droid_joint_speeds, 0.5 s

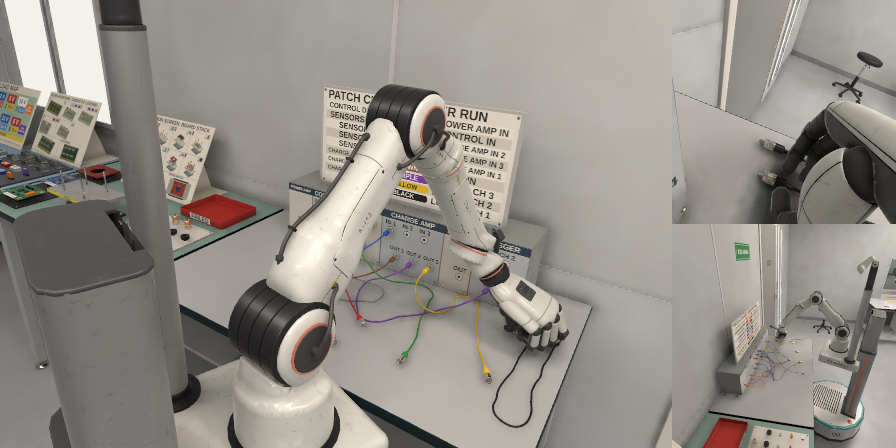R joints -11 38 104 -82 47 134, 711 -7 4, 28 4 -96, 28 -96 4, 7, tips 24 46 155, 25 87 157, 9 62 105, -14 57 94, -30 55 85. Torso joints 501. Base. Camera -214 -495 705, 54 74 -41, 82 -58 3

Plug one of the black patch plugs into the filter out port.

[0.00, 0.03, -0.01, -0.02, -0.01, 0.03, 0.98, 0.003, 0.005, -0.003, 0.002, -0.007, -0.004, 0.000, 0.000, -0.003, 0.000, 0.000, -0.002, -0.001, 0.000, -0.002, 0.000, 0.000, 0.000, 0.000]
